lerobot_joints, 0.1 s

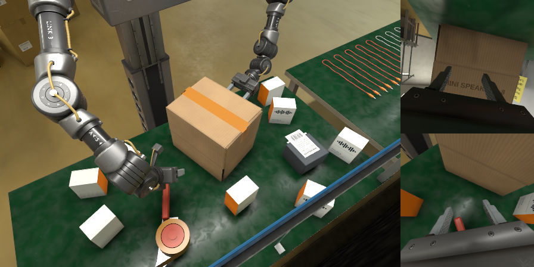R joints 59 27 -87 48 -69 25 -35, 500 -220 110, -28 55 -79, 65 71 26, 70. L joints 27 51 -91 90 5 30 31, 355 167 119, 22 -94 -28, 98 22 2, 70. Torso joints 935. Base. Camera 909 -367 875, -51 34 -79, 57 82 -2
{"right_j1.pos": 59.0, "right_j2.pos": 26.6, "right_j3.pos": -87.0, "right_j4.pos": 47.9, "right_j5.pos": -69.3, "right_j6.pos": 24.9, "right_j7.pos": -35.4, "right_grip.pos": 64, "left_j1.pos": 27.2, "left_j2.pos": 50.9, "left_j3.pos": -90.8, "left_j4.pos": 90.3, "left_j5.pos": 4.9, "left_j6.pos": 30.2, "left_j7.pos": 30.5, "left_grip.pos": 64, "t1.pos": 935.0, "forward.pos": 0.0, "left.pos": 0.0, "turn_left.pos": 0.0}

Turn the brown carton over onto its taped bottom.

{"right_j1.pos": 56.6, "right_j2.pos": 24.1, "right_j3.pos": -84.7, "right_j4.pos": 41.0, "right_j5.pos": -71.4, "right_j6.pos": 37.3, "right_j7.pos": -34.6, "right_grip.pos": 64, "left_j1.pos": 27.2, "left_j2.pos": 50.9, "left_j3.pos": -90.8, "left_j4.pos": 90.3, "left_j5.pos": 4.9, "left_j6.pos": 30.1, "left_j7.pos": 30.5, "left_grip.pos": 64, "t1.pos": 934.9, "forward.pos": 0.0, "left.pos": 0.0, "turn_left.pos": 0.0}
